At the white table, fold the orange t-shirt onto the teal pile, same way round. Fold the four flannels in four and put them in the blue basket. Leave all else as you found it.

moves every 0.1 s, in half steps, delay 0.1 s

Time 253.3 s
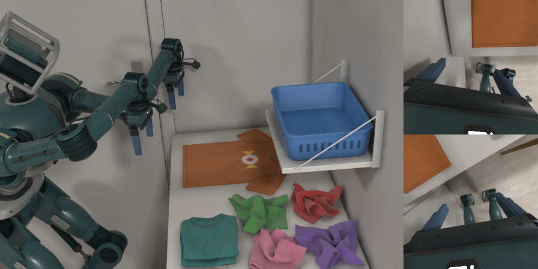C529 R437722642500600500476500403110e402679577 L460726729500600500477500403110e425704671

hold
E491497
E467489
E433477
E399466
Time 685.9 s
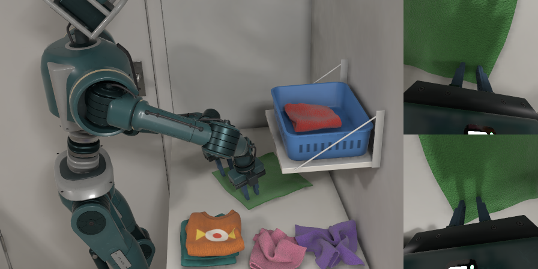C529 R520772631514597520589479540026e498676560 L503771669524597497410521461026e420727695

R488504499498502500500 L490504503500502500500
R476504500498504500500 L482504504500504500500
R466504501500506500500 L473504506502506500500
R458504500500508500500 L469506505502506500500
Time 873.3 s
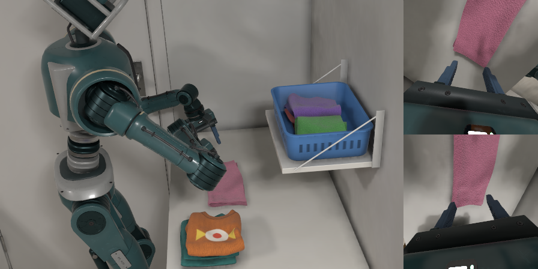C529 R491754635543590508577459548070e488697560 L491753686527596494409524466060e410723717

R511500515486470501500 L521494518484482517500
R513500515486470501500 L521494516484484517500
R513500517486470501500 L521494516482484517500
R513500517486470501500 L519496516485484515500
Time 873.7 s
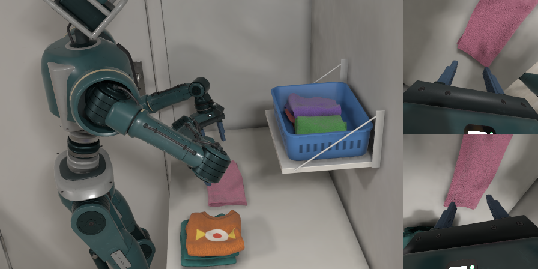C529 R493754639541591508565465567070e491693563 L495752689517597485412508454060e417722716

R511500515486470499500 L519496516489484507500e519498490
R513502515486470499500 L521496516494486501500
R513502517484470499500 L521496516496486498500
R513504517484470501500 L521496516496486496500
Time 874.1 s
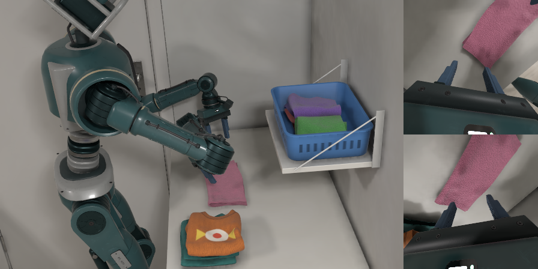C529 R496755642540592507548472583070e494690568 L499751693514597479417500444060e420721714

R512504519486470501500 L519496514496486496500
R512506519486470501500 L519496514496486498500
R515508517486470499500 L519496512498486498500
R514510519486470499500 L519496514498486496500
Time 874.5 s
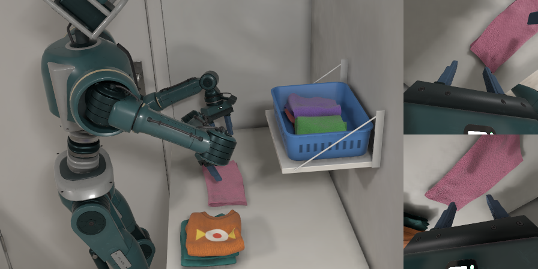C529 R498756646538592506529482594070e496687573 L503750696518596478423500436060e422721714

R515512517486470499500 L519496516496486496500
R513514517484470499500 L523496518496486498500
R515516517484470499500 L527496518496486498500
R517518518486472501500 L530496521496486496500
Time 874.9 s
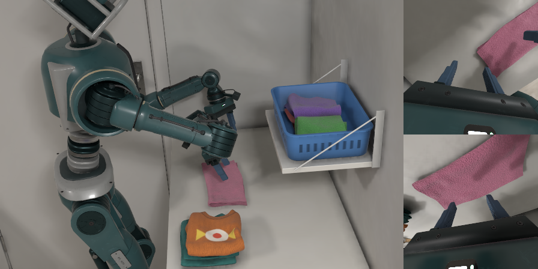C529 R501758650538592504507493599070e497685579 L507749699523595478430500428060e424720714

R517530516490478503500 L538498527496482496500
R515540515494486505500 L545496532496478496500
R511546511 L544496530496478496500
R509538507500498504500 L534498523498484496500
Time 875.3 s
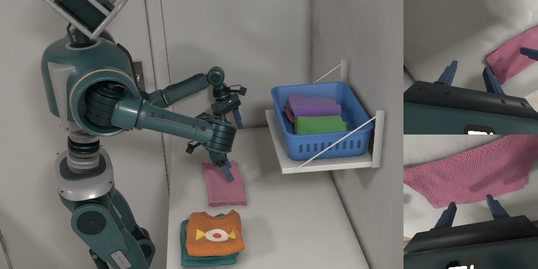C529 R505766653535594502493500600070e496686583 L516748706529593479442499419060e428718713

R504522504 L519498514
R502508502
hold
hold
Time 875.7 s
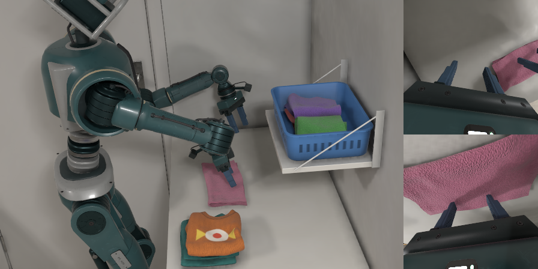C529 R506769654534594503493500600070e495688584 L519748707531593480445500417060e430718714

hold
R500502500
R500506500
R500508500
R500508500
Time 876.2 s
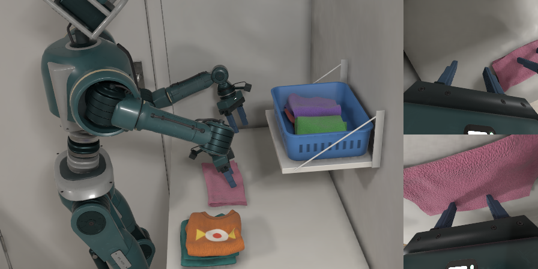C529 R506770654534594503493500600070e495688584 L519748707531593480445500417060e430718714

R500508500
R500508500
R500508500
R500508500
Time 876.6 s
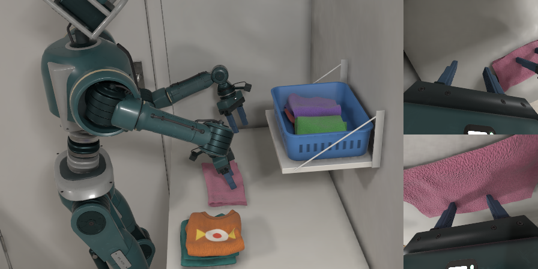C529 R506772654534594503493500600070e494689584 L519748707531593480445500417060e430718714

R500508500
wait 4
R500508500500500500497
hold
R500506500
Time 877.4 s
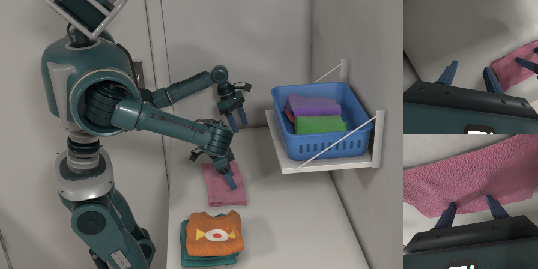C529 R506772654534594502493500600067e494689584 L519748707531593480445500417060e430718714

R500506498500500500497
hold
R500508498500502502497
hold
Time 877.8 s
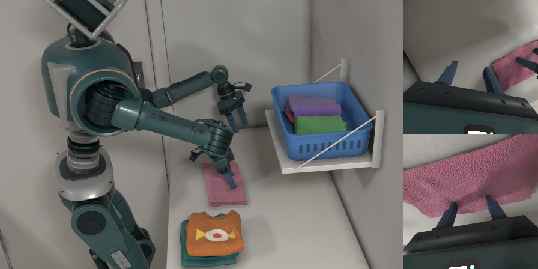C529 R506772654535594502493500600062e494689584 L519748707531593480445500417060e430718714

R500508500500500500497
hold
R498506498500500500497
hold
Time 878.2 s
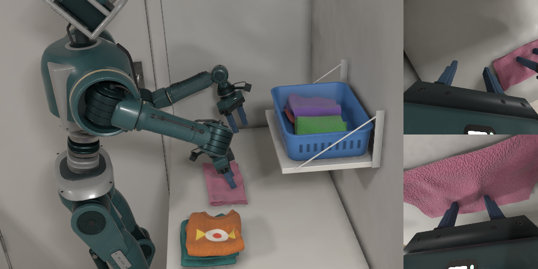C529 R506772654535594502493500600057e494689585 L519748707531593480445500417060e430718714

R498508498500500502497
hold
R500508498500500502497
hold
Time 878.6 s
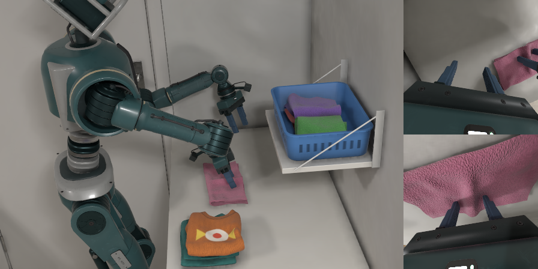C529 R506772654534594502493500600052e494689584 L519748707531593480445500417060e430718714

R500508498500500500497
hold
R498506498500500500497
hold
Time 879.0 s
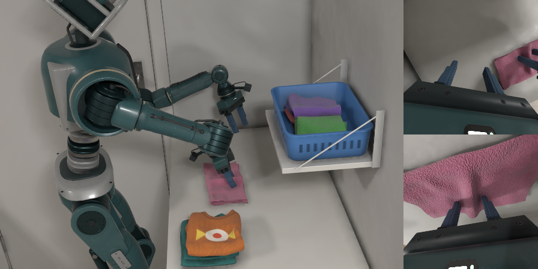C529 R506772654534594502493500600047e494689584 L519748707531593480445500417060e430718714

R500508500500500502497
hold
R500508500500500500497
hold
